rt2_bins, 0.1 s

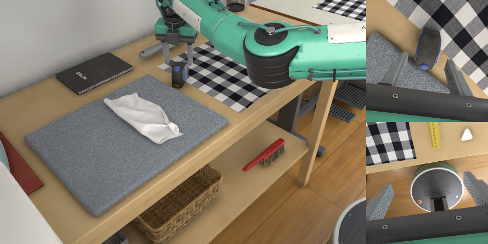R 578 7 278, 0 0 -100, 0 -100 0, 110. L 779 367 85, 5 -7 -100, -84 -54 0, 58. Camera 102 962 590, 58 -51 -64, -69 -73 -4

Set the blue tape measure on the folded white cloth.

0 128 128 128 128 128 128 0 128 127 117 128 128 128 119
